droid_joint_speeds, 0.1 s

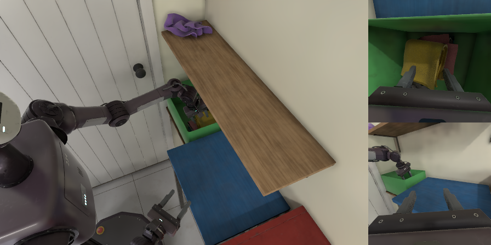R joints 41 55 -118 124 65 -10 33, 399 -61 938, 84 54 -9, 54 -84 0, 64. L joints 42 22 -6 47 -54 -61 -46, 669 344 815, 29 -2 -96, -95 5 -29, 63. Torso joints 749. Base. Camera 335 -364 1800, 20 58 -79, 93 -38 -5

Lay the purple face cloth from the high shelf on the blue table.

[0.00, 0.00, 0.00, 0.00, 0.00, 0.00, -0.01, 0.42, -0.11, 0.03, 0.10, 0.25, -0.14, -0.05, 0.13, 0.42, 0.000, 0.000, 0.000, 0.00]
